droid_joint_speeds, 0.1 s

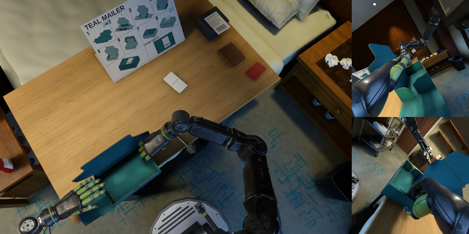R joints 47 39 -43 98 92 -74 -51, 461 -98 81, 7 18 -98, -1 98 18, 30, tips 15 24 124, 21 69 125, 4 69 125, -13 70 122, -27 72 109. L joints 47 54 -56 79 144 -75 -85, 438 189 82, -14 -61 -78, -4 79 -62, 29, tips 55 -104 75, 27 -143 97, 5 -154 102, -18 -145 98, -40 -123 85. Torso joints 360. Base. Camera 264 -67 1125, 25 -18 -95, -58 -81 1

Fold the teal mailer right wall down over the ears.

[-0.01, -0.02, -0.01, -0.04, -0.01, 0.02, -0.03, 0.69, 0.000, 0.000, 0.000, 0.000, 0.000, 0.000, 0.000, 0.000, 0.000, 0.000, 0.000, 0.000, 0.000, 0.000, 0.000, 0.01, -0.02, 0.00, -0.03, 0.00, -0.01, 0.00, 0.69, 0.000, 0.000, 0.000, 0.000, 0.000, 0.000, 0.000, 0.000, 0.000, 0.000, 0.000, 0.000, 0.000, 0.000, 0.000, 0.000, 0.000, 0.000, 0.00]
